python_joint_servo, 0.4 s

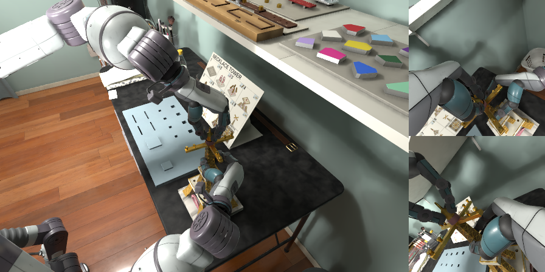R joints 42 27 27 113 81 -76 40, 680 -357 980, 18 94 -30, 98 -19 -1, 16, tips 22 37 153, 30 74 154, 6 75 154. L joints 135 0 -87 88 71 -73 60, 679 -349 1085, 1 0 -100, -83 55 0, 6, tips 24 -43 153, 34 -70 155, 9 -70 154. Torso joints 363. Base. Camera 372 -719 1540, 44 57 -70, 78 -63 -2
right.servo_j([0.741, 0.467, 0.465, 1.964, 1.418, -1.332, 0.693])
right.gripper.move(0.016)
right.move_thumb(0.022, 0.037, 0.153)
right.move_index(0.030, 0.074, 0.154)
right.move_middle(0.006, 0.075, 0.154)
left.servo_j([2.364, -0.008, -1.526, 1.535, 1.247, -1.270, 1.039])
left.gripper.move(0.006)
left.move_thumb(0.024, -0.043, 0.153)
left.move_index(0.034, -0.070, 0.155)
left.move_middle(0.009, -0.070, 0.154)
torso.move(0.363)
base.move(0.000, 0.000, 0.000)

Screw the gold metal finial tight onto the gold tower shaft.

right.servo_j([0.742, 0.469, 0.464, 1.961, 1.422, -1.335, 0.690])
right.gripper.move(0.017)
right.move_thumb(0.022, 0.036, 0.153)
right.move_middle(0.006, 0.076, 0.154)
left.servo_j([2.364, -0.008, -1.525, 1.535, 1.248, -1.268, 1.034])
left.gripper.move(0.008)
left.move_thumb(0.024, -0.042, 0.153)
left.move_index(0.034, -0.071, 0.155)
left.move_middle(0.009, -0.071, 0.154)
